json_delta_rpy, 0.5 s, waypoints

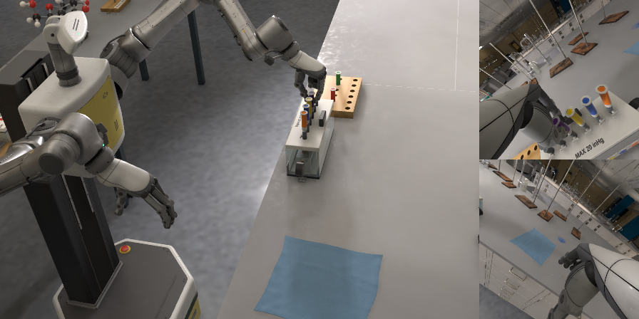R 520 -499 303, 0 0 -100, 100 0 0, 104, tips 9 -10 133, 25 112 135, 7 113 135, -11 113 131. L 751 174 192, 1 0 -100, -100 0 -1, 2, tips 16 -37 133, 19 -61 135, 7 -48 68, -11 -46 60. Base. Camera 1076 -1348 1184, -28 74 -61, 95 28 -9

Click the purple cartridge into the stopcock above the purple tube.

{"right": {"position": {"x": 0.2, "y": 0.3, "z": -0.1}}, "left": {"position": {"x": -0.4, "y": 0.3, "z": -1.0}, "rotation": {"roll": 0.0, "pitch": 0.1, "yaw": -0.1}, "grip": 0.08, "thumb": {"thumb_x": -0.4, "thumb_y": 6.4, "thumb_z": 0.2}, "index": {"index_x": -2.8, "index_y": -6.9, "index_z": -0.7}, "middle": {"middle_x": 0.0, "middle_y": 0.0, "middle_z": 0.9}, "ring": {"ring_x": 0.0, "ring_y": 0.8, "ring_z": 0.6}}, "base": {"forward": 0.2, "left": -0.1, "turn_left": 0.0}}
